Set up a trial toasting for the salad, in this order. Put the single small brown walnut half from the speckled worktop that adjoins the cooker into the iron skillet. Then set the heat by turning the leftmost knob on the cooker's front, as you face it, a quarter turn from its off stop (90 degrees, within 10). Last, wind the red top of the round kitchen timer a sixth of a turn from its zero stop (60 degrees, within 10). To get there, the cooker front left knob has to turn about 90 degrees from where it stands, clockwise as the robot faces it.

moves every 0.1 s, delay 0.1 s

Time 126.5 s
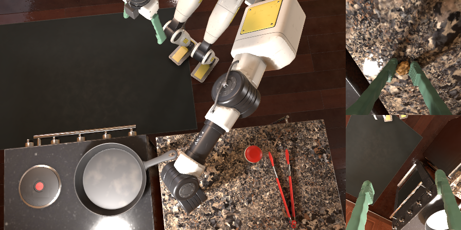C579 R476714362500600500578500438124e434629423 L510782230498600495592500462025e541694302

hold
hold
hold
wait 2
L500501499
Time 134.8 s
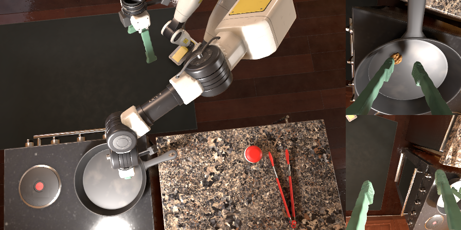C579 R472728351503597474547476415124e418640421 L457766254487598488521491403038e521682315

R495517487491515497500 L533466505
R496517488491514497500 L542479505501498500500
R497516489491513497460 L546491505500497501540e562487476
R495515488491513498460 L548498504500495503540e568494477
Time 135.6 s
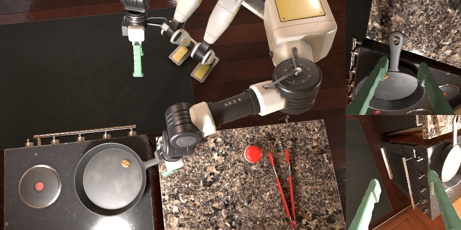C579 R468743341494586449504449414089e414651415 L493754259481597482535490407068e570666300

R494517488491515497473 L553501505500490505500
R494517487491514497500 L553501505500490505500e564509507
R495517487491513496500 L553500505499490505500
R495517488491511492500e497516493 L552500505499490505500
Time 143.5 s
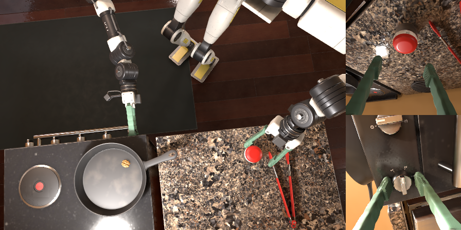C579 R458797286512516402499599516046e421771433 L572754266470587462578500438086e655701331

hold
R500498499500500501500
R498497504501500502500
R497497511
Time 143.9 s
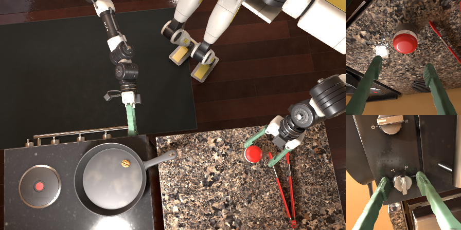C579 R458796287511516402499599516054e421771433 L572754266470587462578500438086e655701331

R496498521
R496497528
R496495531
R496495531
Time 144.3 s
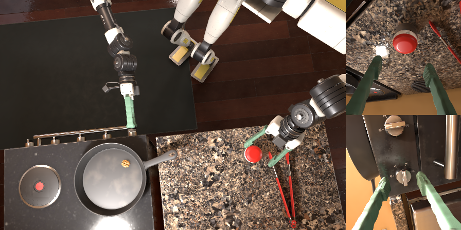C579 R456795295511517402498598517054e415772440 L572754266469587462578500438086e655701331

R497496527500500500500
R498496520
R499498511
hold
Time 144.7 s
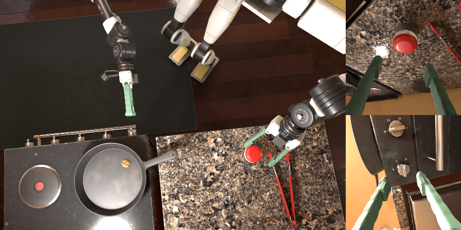C579 R455793307511518402498598518054e410773450 L572754266469587462578500438086e655701331

hold
hold
hold
L500507500
L500515500
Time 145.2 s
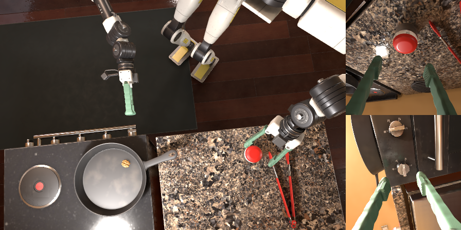C579 R455793307511517402498598517054e410773451 L572754266470587462578500438086e655701331

L500522500
L500527501
L501528501
L501525500
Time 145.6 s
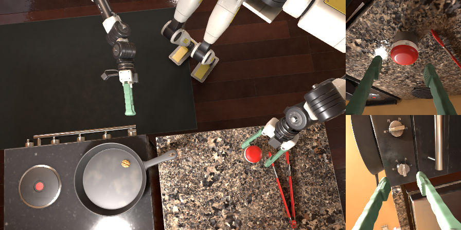C579 R455793307511517402498598517054e410773451 L572765266470588462578500438086e656702332

L500520500
L500514500
L500507500
hold
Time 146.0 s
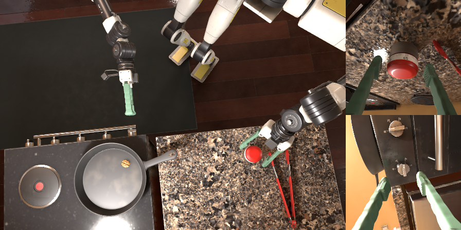C579 R455793307511517402498598517054e410773451 L572772266470588462578500438086e657703334

hold
L500500500500500500485
L500500500
hold
hold
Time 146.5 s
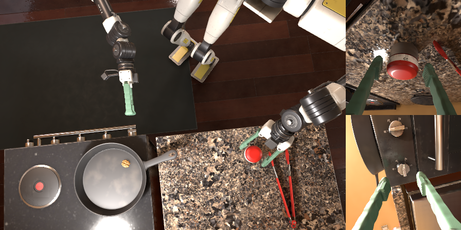C579 R455793307511517402498598517054e410773451 L572773266470587462578500438078e657703334

hold
hold
L500500500500500500484
hold
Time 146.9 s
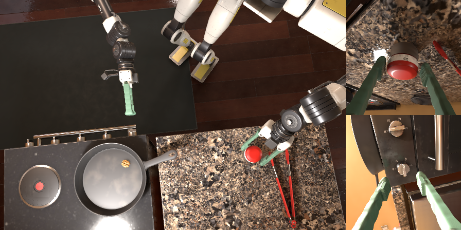C579 R455793307511517402498598517054e410773451 L572773266470587462578500438068e657703334

hold
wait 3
L500501500500500500490
L500503500
L500505500
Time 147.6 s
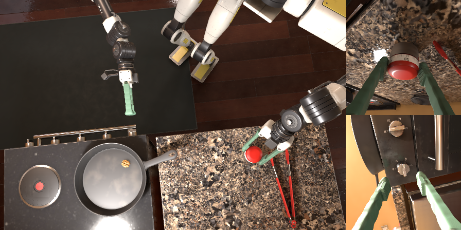C579 R455793307511517402498598517054e410773451 L572773266470587462578500438060e657703334

L500506500
L500506500500503500500
L500506500500508500500
L500506500500513500500
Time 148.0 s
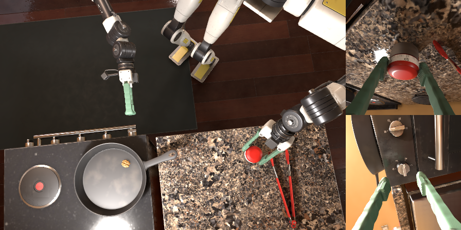C579 R455793308511517402498598517054e410773451 L572773266468587463576500435060e657703334

L500506500500516500500
L500506500500518499500e499505501
L500506500500518499500e499503498
L500506500500518499500
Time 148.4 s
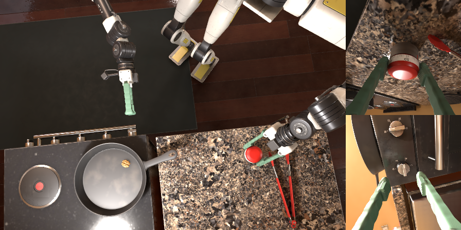C579 R455793308511517402498598517054e410773451 L572773266460587471558500418060e658704336

L500506500500518499500
L500506500500518499500
L500506500500518499500
L500506500500518499500
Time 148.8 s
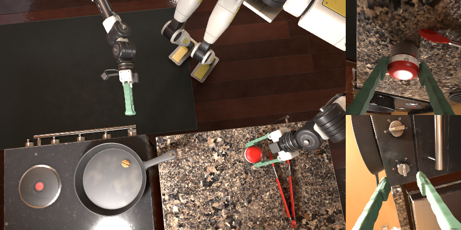C579 R455793308511517402498598517054e410773451 L572773266453587483534500406060e657703334

L500506500500518499500
L500506500500518499500
L500506500500518499500
L500506500500518499500
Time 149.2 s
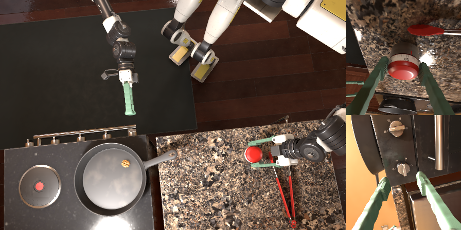C579 R455793308511517402498598517054e410773451 L572772266451587497507500400060e653701329

L500506500500517499500
L500506500500514499500
L500506500500510499500
L500506500500506499500
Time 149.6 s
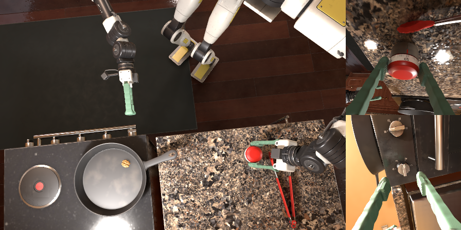C579 R455793308511517402498598517054e410773451 L572772267451587508484500401060e647699323

hold
hold
L500503500
L500501500500500499525
L500500500
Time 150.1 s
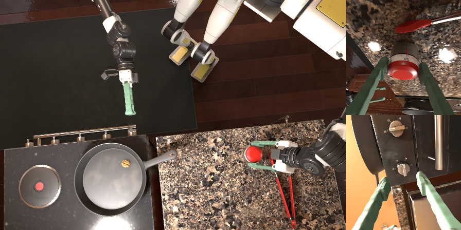C579 R455793308511517402498598517054e410773451 L572772267452587510480500402060e646699321

hold
hold
hold
hold
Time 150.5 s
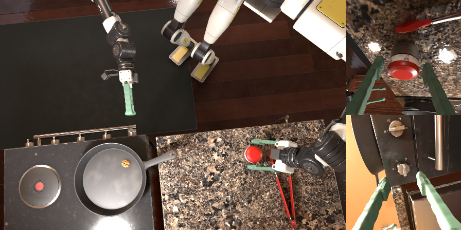C579 R455793307511517402498598517054e410773451 L572772267452587510480500402084e646699321

L500499500
L500493500
L500485500
L500478500
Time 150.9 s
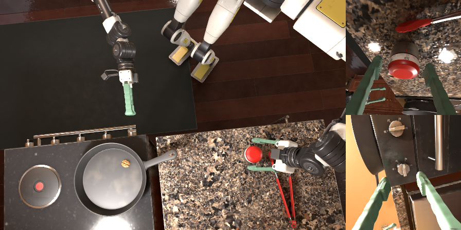C579 R455793307511517402498598517054e410773451 L572771267452587510480500402085e646698321

L500475500
L500480500
Re500500500 L500488500e499493499
L500492500e499493500
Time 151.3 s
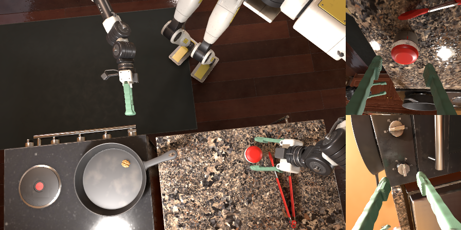C579 R455793307511517402498598517054e410773451 L572762267452587509480500402085e645697321

L499491500e500492501
L500490500e499491501
L500492500e499492501
L500496500
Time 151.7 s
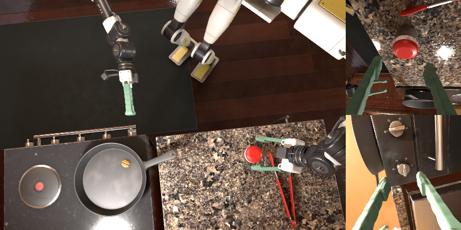C579 R455793307511517402498598517054e410773451 L572758267452587509480500402085e645694321

L500498499
L500499499
hold
hold
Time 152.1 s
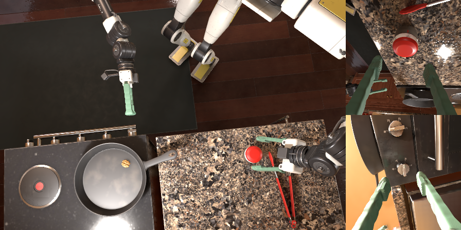C579 R455793307511517402498598517054e410773451 L572756266452587510480500402085e645693321

L500493492500500502500
L501485483501500505500
L502479477502500507500
L502477475501500507500
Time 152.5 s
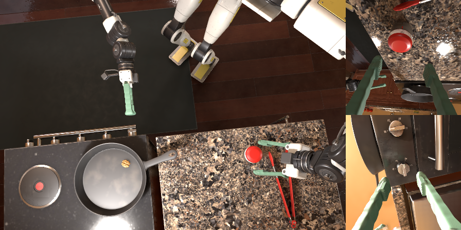C579 R455793307511517402498598517054e410773451 L572752262448585511480500402085e643691319

L501479477500500506500
L501484483501500505500
L501491490
L500497496
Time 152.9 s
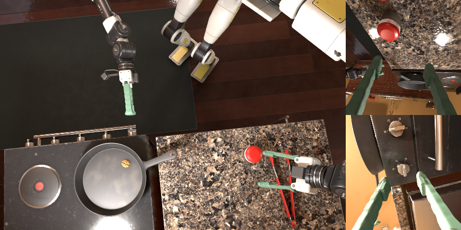C579 R455793307511517402498598517054e410773451 L573744253441580512480500402085e636683314

hold
hold
hold
hold
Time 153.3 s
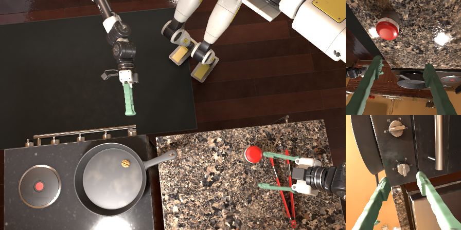C579 R455793307511517402498598517054e410773451 L573744252441580512480500402085e635682314

hold
hold
hold
hold
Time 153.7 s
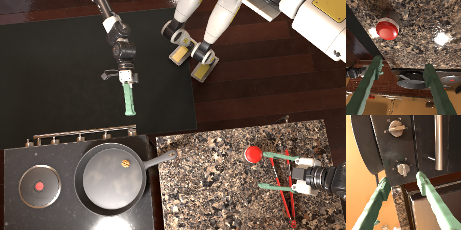C579 R455793307511517402498598517054e410773451 L573744252441580512480500402085e635682314

hold
hold
